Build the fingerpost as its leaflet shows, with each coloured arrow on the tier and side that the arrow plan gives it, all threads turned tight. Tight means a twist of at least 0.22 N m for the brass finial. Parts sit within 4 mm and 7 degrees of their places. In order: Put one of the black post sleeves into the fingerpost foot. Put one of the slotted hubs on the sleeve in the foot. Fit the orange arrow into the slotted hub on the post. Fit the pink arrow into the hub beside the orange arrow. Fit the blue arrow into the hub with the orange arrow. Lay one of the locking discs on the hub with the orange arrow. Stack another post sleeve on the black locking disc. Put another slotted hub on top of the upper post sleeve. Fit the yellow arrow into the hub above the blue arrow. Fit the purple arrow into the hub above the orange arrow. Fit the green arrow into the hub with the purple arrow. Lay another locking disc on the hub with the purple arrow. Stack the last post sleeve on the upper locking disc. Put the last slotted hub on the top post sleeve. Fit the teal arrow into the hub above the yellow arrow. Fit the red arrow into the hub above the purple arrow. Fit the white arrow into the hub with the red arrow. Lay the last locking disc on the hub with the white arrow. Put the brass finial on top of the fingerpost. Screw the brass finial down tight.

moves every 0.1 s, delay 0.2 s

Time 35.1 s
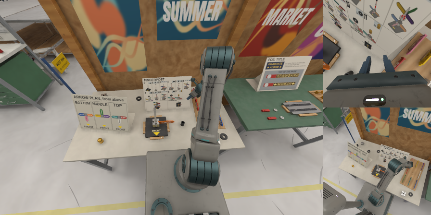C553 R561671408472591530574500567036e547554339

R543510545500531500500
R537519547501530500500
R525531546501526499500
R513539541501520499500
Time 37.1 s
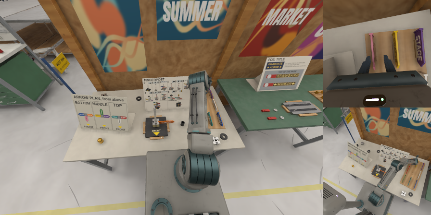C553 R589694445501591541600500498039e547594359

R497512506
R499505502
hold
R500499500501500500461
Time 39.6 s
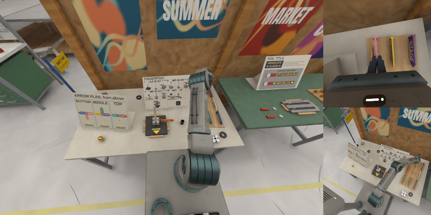C553 R591684448499592540600501500005e548592360

B452500499
B463500499
B480500500
hold
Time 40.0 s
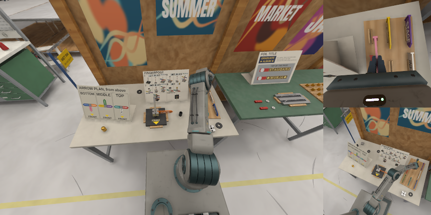C553 R591683449499591541600501500005e548592361

R500502503499500500500
R500501501
hold
hold
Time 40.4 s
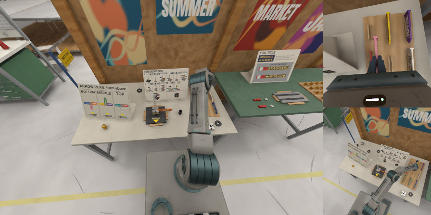C553 R591684449499592540600501500005e548592358

R500500500
hold
hold
hold
R487494488
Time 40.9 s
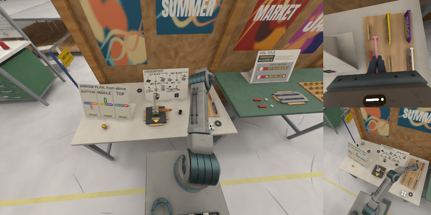C553 R591683449499592540600501500005e548592358

R473488474499499501500
R460485464498499502500
R456489459497499502500
R453493457497499502500
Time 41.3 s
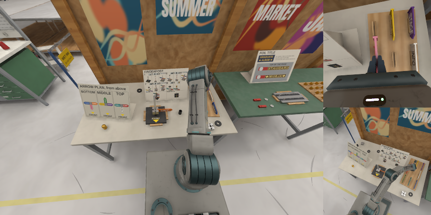C553 R584680442498592540600502500005e544584357

R452493456497499502500
R452495456497499502500
R452496457497499502500
R453497457497499502500
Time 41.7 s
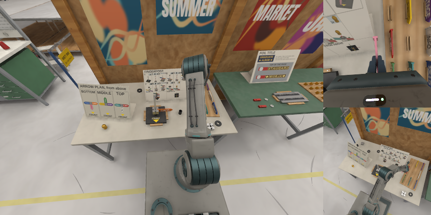C553 R564677424495593537600504501005e534566349

R453497456497499502500
R453498456497499502500
R453498456498499502500
R453498457498499502500
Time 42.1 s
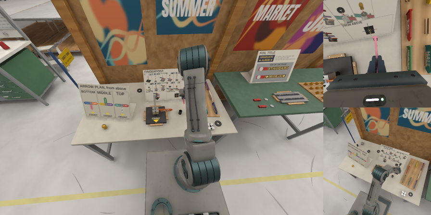C553 R544676406492594534600507503005e527553339

R453498457497499502500
R453499457497498502500
R453499456497499502500
R454498456498499502500e496487483
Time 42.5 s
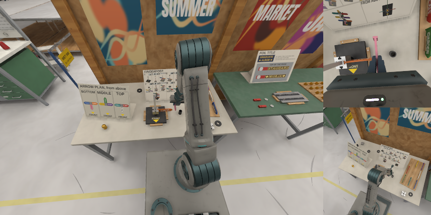C553 R526675391490594531599510504005e523544330

R453498457498499502500e487489482
R453500458498499502500e468493479
R453502462
R462506481
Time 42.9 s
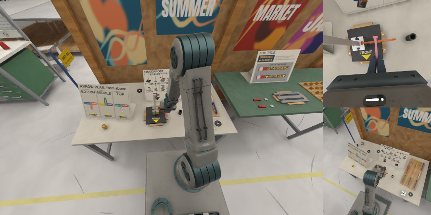C553 R504675371486595528599513505005e519538322

R473510500499500500500
R487509507
hold
hold
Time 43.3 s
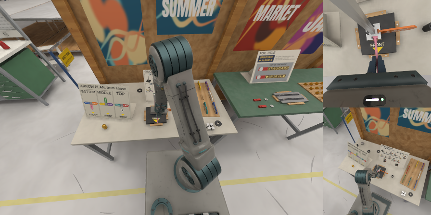C553 R490678364486595526599513505005e505539317

R500499500
hold
hold
hold
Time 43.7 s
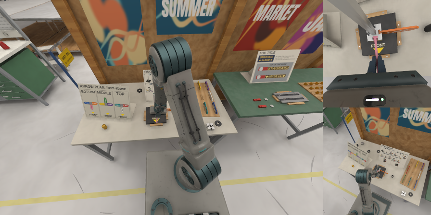C553 R489678365485595526599514505005e505540318

hold
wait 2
R497501501
R494502502
R495503502
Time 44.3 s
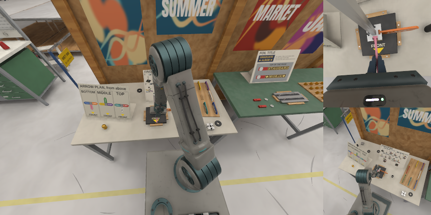C553 R489678365485595526599514505005e505540318

R498503502
R500503502
R501503501
R502502502
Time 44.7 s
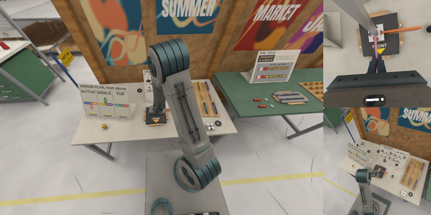C553 R488679365485595526599514505005e504541319

R503502502
hold
R502501501
R502502499501500499500
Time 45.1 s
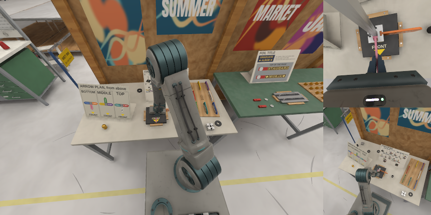C553 R488680366485595526599514506005e503542320

R501503498502500498500
R499505498503501496500
R499504499504501496500
R500502500503500497500
